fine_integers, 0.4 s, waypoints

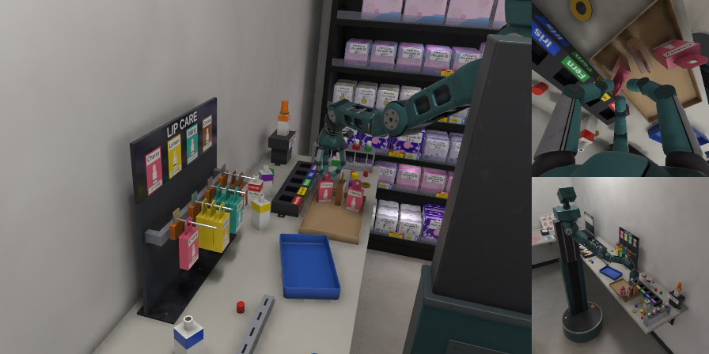R 524 400 124, 0 0 -100, -91 -41 0, 23, tips 0 -20 153, 17 10 153, -17 10 153. Base. Camera -860 232 708, 88 25 -41, 29 -96 5
52361,40048,12379,26324,-17100,12,2339,0,-2014,15279,1721,993,15268,-1730,999,15256,0,0,0

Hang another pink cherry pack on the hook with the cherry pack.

52365,40032,12366,26325,-17099,16,1000,0,-1270,15285,1220,693,15269,-1230,699,15256,11,0,-1
